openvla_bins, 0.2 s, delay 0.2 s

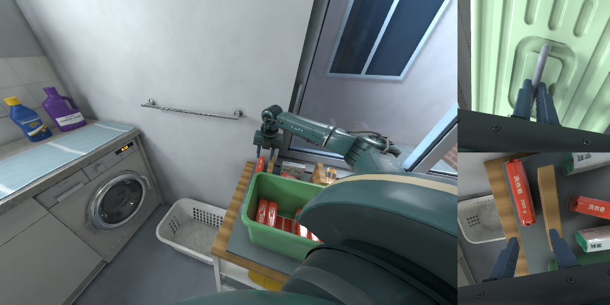R 165 16 701, 3 74 67, 95 18 -24, 46. L -602 312 96, -20 71 68, 79 53 -32, 9. Base. Camera 610, 0 -81 -58

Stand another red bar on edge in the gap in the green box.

128 122 148 130 129 127 106 128 128 128 128 128 128 0 128 128 128
